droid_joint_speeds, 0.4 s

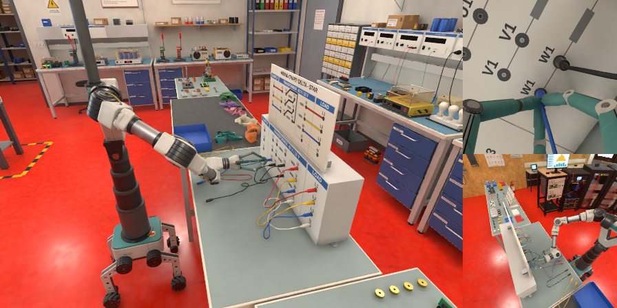R joints 66 39 -119 82 -41 -67 -41, 761 -207 907, 100 -5 -4, -4 1 -100, 2, tips 0 -5 198, 8 4 199, -7 4 199. Torso joints 394. Base. Camera 253 -1352 1619, 24 85 -48, 96 -27 -1

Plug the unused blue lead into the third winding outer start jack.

[0.05, 0.17, -0.04, 0.44, 0.09, -0.15, -0.20, 0.79, 0.000, -0.053, 0.006, 0.051, 0.029, 0.010, -0.057, 0.032, 0.010, 0.000, 0.000, 0.000, 0.000]
